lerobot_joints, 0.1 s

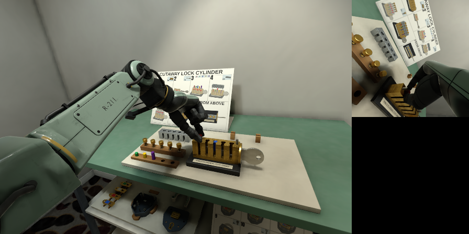R joints -31 -12 116 -32 -65 0, 499 117 112, 27 -44 -85, 91 42 8, 4, tips 19 38 149, 22 69 150, 8 54 76, -13 52 67. Torso joints 772. Camera 155 -201 358, 58 73 -36, 75 -65 -10
{"j1.pos": -31.2, "j2.pos": -11.9, "j3.pos": 116.5, "j4.pos": -32.2, "j5.pos": -65.1, "j6.pos": 0.1, "grip.pos": 3, "thumb_x.pos": 19.3, "thumb_y.pos": 38.5, "thumb_z.pos": 148.7, "index_x.pos": 22.0, "index_y.pos": 69.1, "index_z.pos": 150.2, "middle_x.pos": 7.8, "middle_y.pos": 53.7, "middle_z.pos": 76.4, "ring_x.pos": -13.5, "ring_y.pos": 52.1, "ring_z.pos": 67.0, "t1.pos": 771.5}

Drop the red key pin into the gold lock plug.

{"j1.pos": -31.3, "j2.pos": -11.8, "j3.pos": 117.2, "j4.pos": -32.0, "j5.pos": -65.8, "j6.pos": -0.3, "grip.pos": 15, "thumb_x.pos": 19.3, "thumb_y.pos": 29.2, "thumb_z.pos": 148.7, "index_x.pos": 19.9, "index_y.pos": 80.9, "index_z.pos": 150.2, "middle_x.pos": 7.8, "middle_y.pos": 52.7, "middle_z.pos": 81.9, "ring_x.pos": -13.5, "ring_y.pos": 50.1, "ring_z.pos": 72.6, "t1.pos": 771.6}
